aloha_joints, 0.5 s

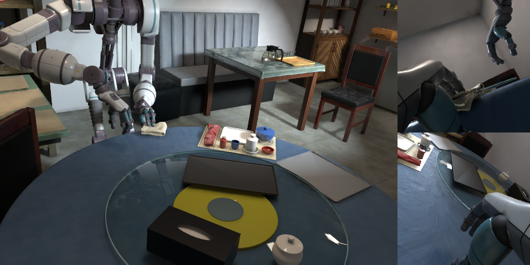R joints 85 58 -82 116 46 -49 40, 672 -162 110, 4 3 -100, 87 49 5, 58, tips 21 19 154, 30 97 155, 5 97 155. L joints -7 12 -22 114 50 20 -41, 489 48 -11, 82 -24 -53, -55 -4 -83, 80, tips 21 -7 153, 30 -108 155, 6 -108 154. Torso joints 483. Base. Camera 2048 -608 794, -76 48 -43, 49 86 9
[-0.122, 0.211, -0.379, 1.987, 0.876, 0.341, -0.722, 0.68, 0.021, -0.007, 0.153, 0.030, -0.108, 0.155, 0.006, -0.108, 0.154, 1.481, 1.005, -1.437, 2.016, 0.795, -0.847, 0.690, 0.49, 0.021, 0.019, 0.154, 0.030, 0.097, 0.155, 0.005, 0.097, 0.155, 0.483, 0.000, 0.000, 0.000]

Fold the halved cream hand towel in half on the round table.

[-0.133, 0.194, -0.362, 2.016, 0.881, 0.307, -0.738, 0.67, 0.021, -0.007, 0.153, 0.030, -0.107, 0.155, 0.005, -0.108, 0.155, 1.481, 1.005, -1.437, 2.016, 0.795, -0.847, 0.690, 0.49, 0.021, 0.019, 0.154, 0.030, 0.097, 0.155, 0.006, 0.097, 0.154, 0.483, 0.000, 0.000, 0.000]
